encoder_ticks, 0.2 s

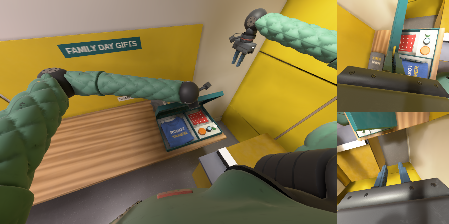R joints 107 82 -98 102 94 -98 -70, 665 -644 399, 0 0 -100, 100 1 0, 30. L joints 86 6 -95 121 41 -74 24, 543 -314 292, 48 -49 -72, -84 -1 -55, 5. Torso joints 765. Base. Head -18 48. Camera 137 -33 722, 63 -20 -75, -31 -95 0
3265,2981,934,3209,3117,933,1249,30,3025,2117,970,3423,2515,1205,2317,5,765,0,0,2048,1844,2593

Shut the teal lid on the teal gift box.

3268,2981,927,3210,3116,937,1249,30,3012,2091,922,3454,2403,1152,2360,8,769,0,0,2048,1843,2593
